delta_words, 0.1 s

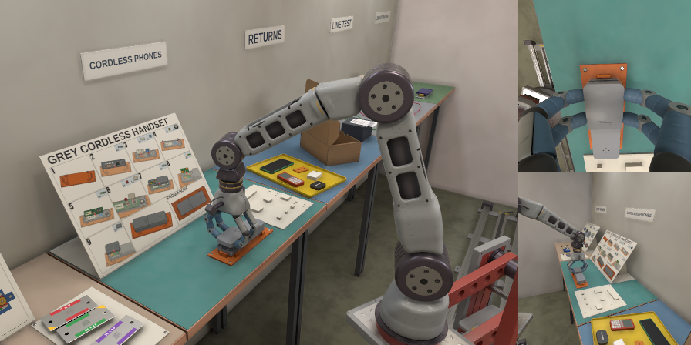R -61 626 960, 0 100 0, -83 0 55, 47, tips 18 -32 134, 18 31 132, -18 31 132, -18 -32 132. Base. Camera 1467, 1 41 91, 100 -2 0

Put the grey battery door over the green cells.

R down 1 tipnear 1 close 15t500504499i500493498m500493498r500508498 B500500500
